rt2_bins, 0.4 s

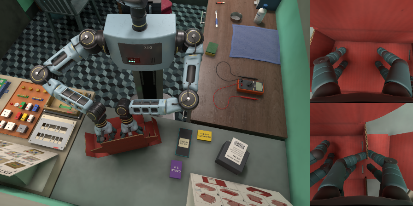R 442 -181 843, 31 7 -95, 24 -97 1, 0, tips 18 6 124, 19 18 132, -19 21 131, -19 -21 131. L 433 -50 827, 44 14 -89, 27 -96 -1, 69, tips 19 43 131, 19 -42 131, -19 -42 131, -19 43 131. Base. Camera 748 104 1834, -47 -4 -88, -3 100 -3

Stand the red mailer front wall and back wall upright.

0 127 128 126 128 128 128 255 128 128 128 128 128 128 128 128 128 128 128 128 128 128 128 128 128 128 97 128 128 128 128 128 128 128 128 128 128 128 128 128 128 128
